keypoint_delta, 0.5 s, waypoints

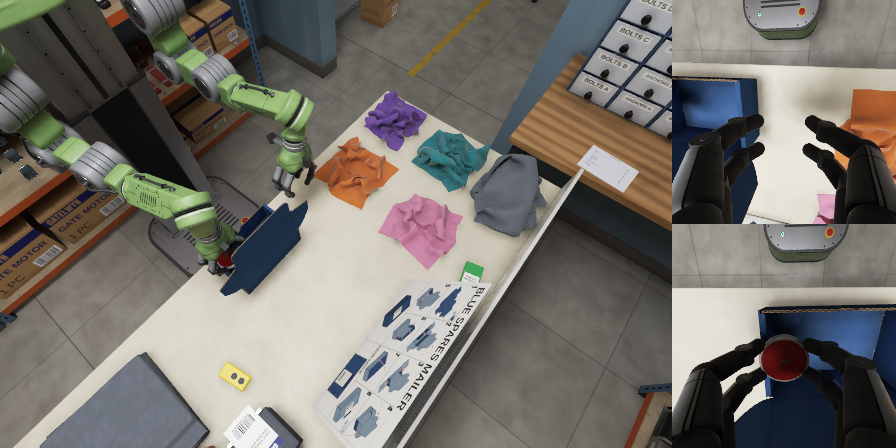R -308 908 365, -1 100 -1, 63 1 78, 41, tips 19 -28 146, 18 29 146, -18 28 146, -18 -28 146. L -135 878 574, -11 99 -13, 62 17 76, 45, tips 18 31 146, 18 -30 146, -18 -31 146, -18 31 146. Base. Camera 1806, -2 89 45, 100 2 0

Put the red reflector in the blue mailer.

R528570535511501513493500490t500513496i500482495m500482495r500517495 L501500500496500497502501504t500500500i500500500m500500500r500500500 B500500500
